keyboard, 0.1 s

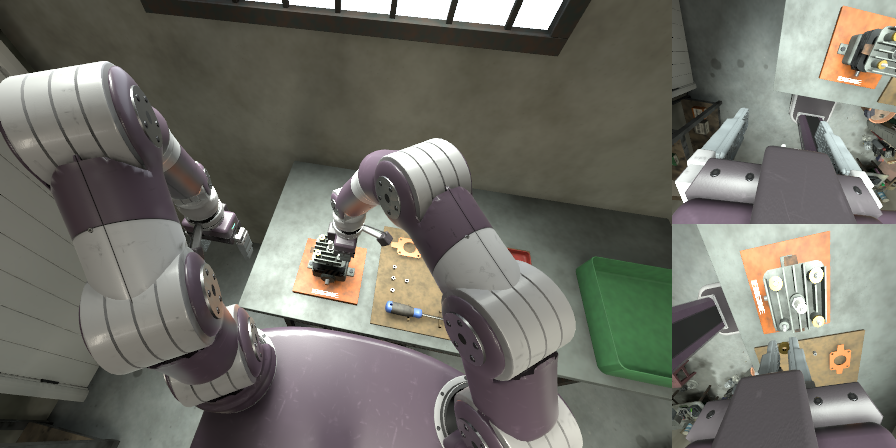R 29 724 385, 0 100 1, 20 -1 98, 16. L -249 628 346, 0 100 0, 98 0 -21, 94. Base. Camera 1717, 0 84 55, 100 0 0

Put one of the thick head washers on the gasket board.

R> d21 f3 s5 x16
